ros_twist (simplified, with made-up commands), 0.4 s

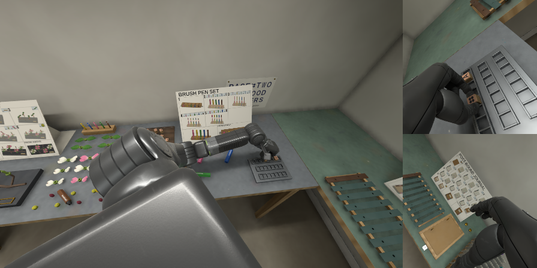R 444 -412 480, 0 0 -100, 100 0 0, 96, tips 15 -12 123, 21 106 124, 4 106 125, -13 107 122, -28 104 102. L 524 210 39, 2 -2 -100, -91 42 -3, 3, tips 15 -34 124, 16 -58 125, 6 -45 63, -10 -43 56, -22 -42 51. Base. Head 57 48. Camera 35 64 670, 36 55 -75, 83 -55 0

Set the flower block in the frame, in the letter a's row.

right_twist: {linear: {x: -0.001, y: 0.000, z: 0.000}, angular: {x: 0.00, y: 0.00, z: 0.00}}
right_gripper: {position: 0.096}
right_thumb: {thumb_x: 0.000, thumb_y: 0.000, thumb_z: 0.000}
right_index: {index_x: 0.000, index_y: 0.000, index_z: 0.000}
right_middle: {middle_x: 0.000, middle_y: 0.000, middle_z: 0.000}
right_ring: {ring_x: 0.000, ring_y: 0.000, ring_z: 0.000}
right_little: {little_x: 0.000, little_y: 0.000, little_z: 0.000}
left_twist: {linear: {x: -0.001, y: 0.000, z: -0.004}, angular: {x: 0.00, y: 0.00, z: 0.00}}
left_gripper: {position: 0.000}
left_thumb: {thumb_x: 0.000, thumb_y: 0.000, thumb_z: 0.000}
left_index: {index_x: 0.000, index_y: 0.000, index_z: 0.000}
left_middle: {middle_x: 0.000, middle_y: 0.000, middle_z: 0.000}
left_ring: {ring_x: 0.000, ring_y: 0.000, ring_z: 0.000}
left_little: {little_x: 0.000, little_y: 0.000, little_z: 0.000}
cmd_vel: {linear: {x: 0.000, y: 0.000}, angular: {z: 0.000}}
head: {pan: 0.00, tilt: 0.00}
